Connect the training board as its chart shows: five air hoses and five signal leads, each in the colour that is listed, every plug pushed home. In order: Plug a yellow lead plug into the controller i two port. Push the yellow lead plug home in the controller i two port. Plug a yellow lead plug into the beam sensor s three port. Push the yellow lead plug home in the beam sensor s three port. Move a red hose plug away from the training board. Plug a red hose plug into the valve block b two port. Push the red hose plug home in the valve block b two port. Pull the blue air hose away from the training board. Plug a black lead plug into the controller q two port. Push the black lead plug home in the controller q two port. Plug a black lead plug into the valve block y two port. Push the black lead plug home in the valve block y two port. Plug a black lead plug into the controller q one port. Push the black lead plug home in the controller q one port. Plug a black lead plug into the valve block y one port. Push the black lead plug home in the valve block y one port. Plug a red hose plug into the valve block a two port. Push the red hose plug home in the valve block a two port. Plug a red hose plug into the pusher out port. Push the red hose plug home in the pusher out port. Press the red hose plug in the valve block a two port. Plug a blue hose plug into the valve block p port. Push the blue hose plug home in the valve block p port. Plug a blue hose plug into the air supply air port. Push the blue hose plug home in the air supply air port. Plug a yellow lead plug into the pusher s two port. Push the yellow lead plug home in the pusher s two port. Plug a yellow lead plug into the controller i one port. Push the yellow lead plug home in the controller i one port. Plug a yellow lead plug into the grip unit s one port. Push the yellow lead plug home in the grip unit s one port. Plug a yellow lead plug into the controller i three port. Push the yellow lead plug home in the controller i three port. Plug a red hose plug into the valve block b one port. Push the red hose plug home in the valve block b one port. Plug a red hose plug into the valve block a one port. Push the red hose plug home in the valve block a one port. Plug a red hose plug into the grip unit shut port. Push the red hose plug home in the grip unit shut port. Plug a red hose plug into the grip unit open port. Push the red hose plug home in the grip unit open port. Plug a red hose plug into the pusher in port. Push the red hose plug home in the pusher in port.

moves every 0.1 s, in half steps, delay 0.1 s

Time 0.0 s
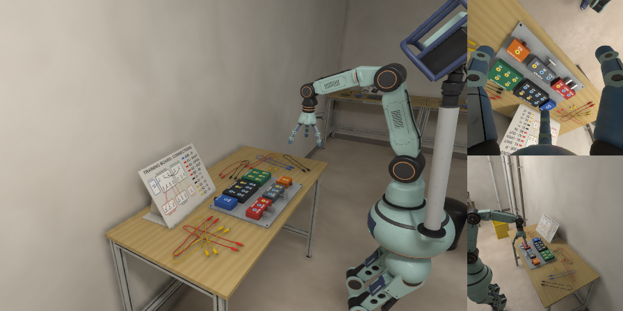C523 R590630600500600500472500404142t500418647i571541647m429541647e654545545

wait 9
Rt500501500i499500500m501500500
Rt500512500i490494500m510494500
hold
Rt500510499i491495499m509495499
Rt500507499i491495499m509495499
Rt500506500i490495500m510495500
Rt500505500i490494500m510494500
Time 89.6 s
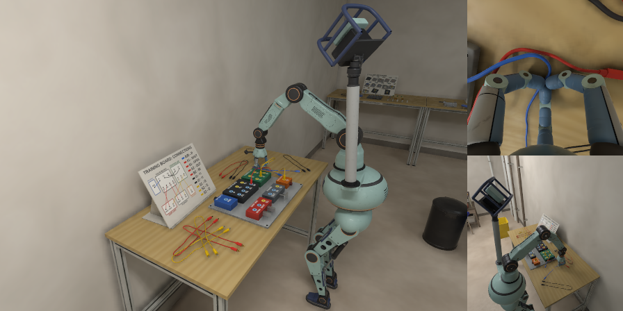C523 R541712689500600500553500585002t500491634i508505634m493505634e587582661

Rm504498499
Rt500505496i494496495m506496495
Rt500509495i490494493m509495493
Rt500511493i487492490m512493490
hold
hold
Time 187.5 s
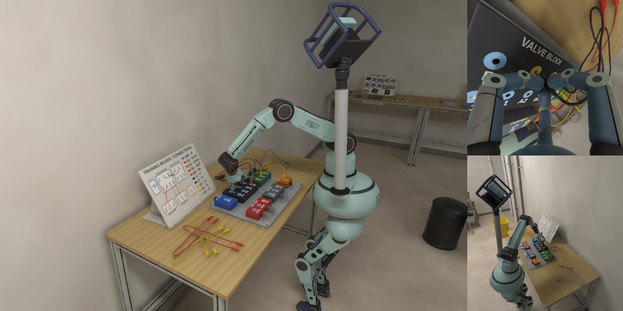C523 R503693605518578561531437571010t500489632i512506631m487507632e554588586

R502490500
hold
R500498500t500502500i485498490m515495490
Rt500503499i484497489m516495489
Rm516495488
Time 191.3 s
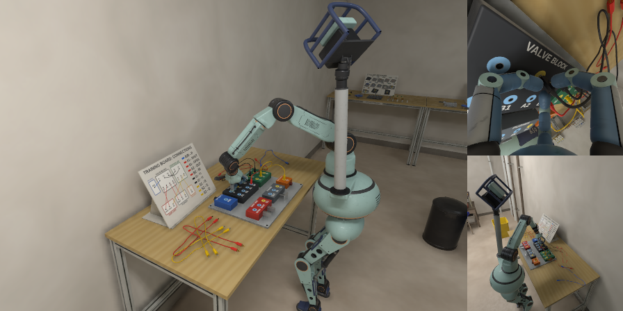C523 R502696605516581557532441574016t500488628i515509631m484509632e554587588

R500498500489500505500
R502498502477500507500
R501496504464500509500t500498501
R503496504458500511500t500498502i501500501
R503496504458500511500t500497502m500501501
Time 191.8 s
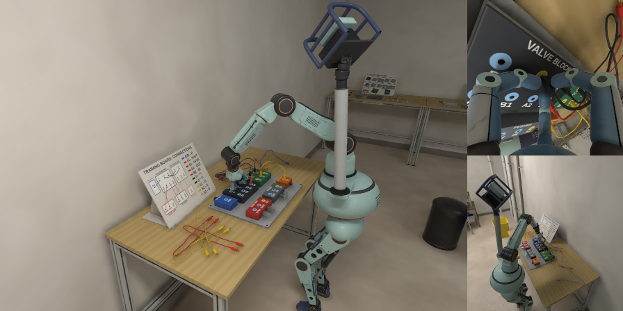C523 R502696605511591539535460585018t500484630i515509631m484509632e559579595

R503496504458500511500
R501496504458500513500t500498501
R501496504464500511500i501500500
R501496504471502508500t500499501
R502498502483502504500
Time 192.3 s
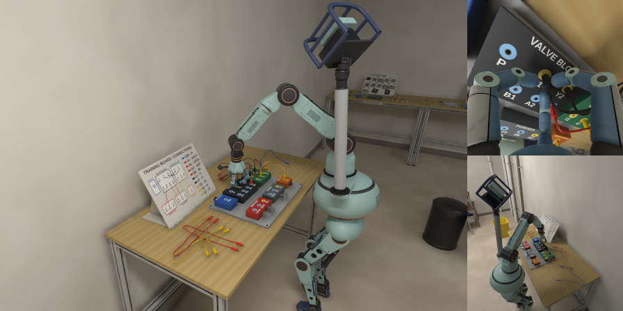C523 R503695605501600505537495593021t500481632i516509632m483510633e564571606

R500500502494500501500
hold
hold
Rt500505500i496498500m504497500
Rm505497500
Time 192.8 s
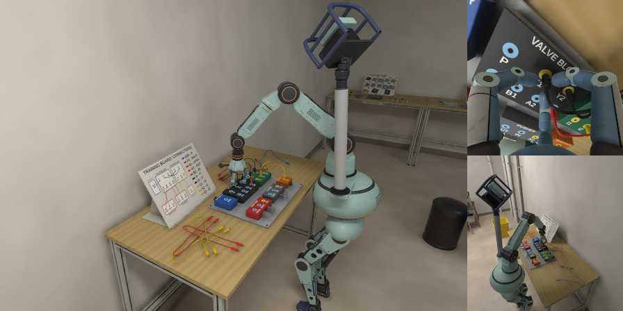C523 R503695605500600500537500593020t500482633i516509632m484509633e565571607

Rt500505500i496498500
Rt500504500i496498500m505497499
Rt500504500i496498500
Rt500501499i497499499m503498498
Rt500507494i489494491m511494491
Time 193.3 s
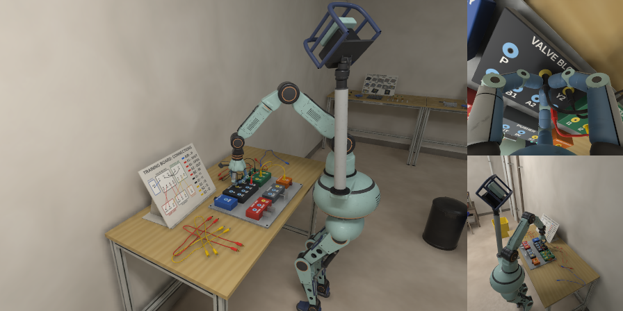C523 R503695605500600500537500593010t500488633i512507633m489506633e565571607

Rt500512490i483490484m518490484
hold
R500500500t500511492i484491487m516491487
R498504500t500510492
R498510500t500510493i485492488
R500518500m515492488
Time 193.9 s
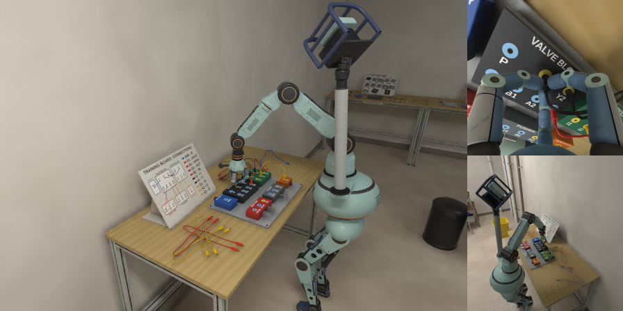C523 R503696605500600500537500593008t500489631i511506632m490506632e564572607

R500522500
R500522500
Rt500511493i484491487m517491487
Rt500511492i483490486m518490486
R500510500t500512492m518490485
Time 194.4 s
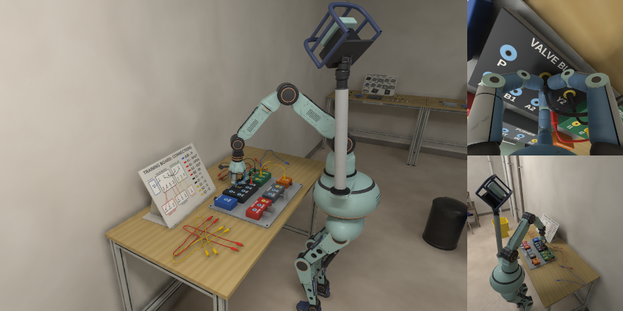C523 R503697605499600500537500593008t500489631i511506631m490506631e563573607

R500504500
R500500500
R500498500t500512491
hold
R500498500
Rt500511492i484491487m517491486
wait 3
R500498500m516491486
R500496500t500510492
Rm516491487
hold
hold
R500498498t500506496i491495493m509495493
Rt500501500i499499500m501499500
